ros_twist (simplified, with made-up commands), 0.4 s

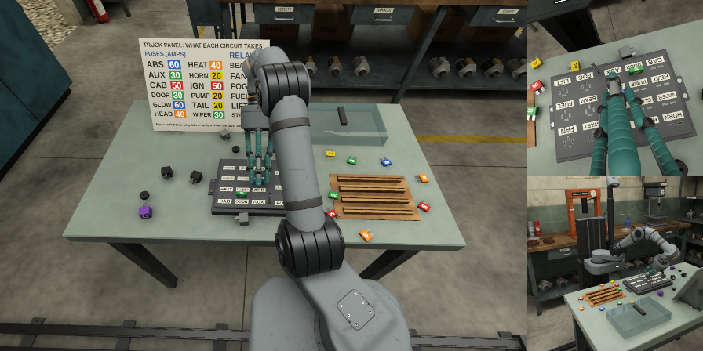R 423 197 73, -69 -1 -72, -37 87 34, 34. Base. Head 2 54. Camera 13 171 646, 59 2 -81, 3 -100 0

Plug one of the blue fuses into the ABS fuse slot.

twist: {linear: {x: -0.002, y: 0.000, z: -0.016}, angular: {x: 0.00, y: -0.01, z: 0.00}}
gripper: {position: 0.025}
cmd_vel: {linear: {x: 0.000, y: 0.000}, angular: {z: 0.000}}
head: {pan: 0.00, tilt: 0.00}
